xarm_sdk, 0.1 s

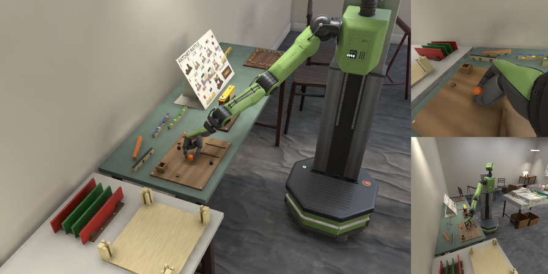R 661 -555 32, 63 8 -77, 13 -99 0, 10, tips 15 29 124, 15 64 126, 7 44 63, -10 43 56. Base. Camera 1782 112 1131, -70 -37 -61, -43 90 -5
arm.set_servo_cartesian([661.3, -555.2, 31.7, 179.8, -39.7, 7.5])
arm.set_gripper_position(90)
arm.move_thumb(15.2, 29.2, 124.3)
arm.move_index(15.0, 64.4, 125.5)
arm.move_middle(6.7, 44.4, 63.0)
arm.move_ring(-10.0, 43.3, 55.5)
base.move(0.0, 0.0, 0.0)

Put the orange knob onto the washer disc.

arm.set_servo_cartesian([662.1, -545.7, 63.6, 179.2, -39.9, 7.7])
arm.set_gripper_position(0)
arm.move_thumb(16.1, 37.8, 122.3)
arm.move_index(16.2, 56.0, 123.5)
arm.move_middle(6.6, 44.7, 63.0)
arm.move_ring(-9.9, 43.7, 55.5)
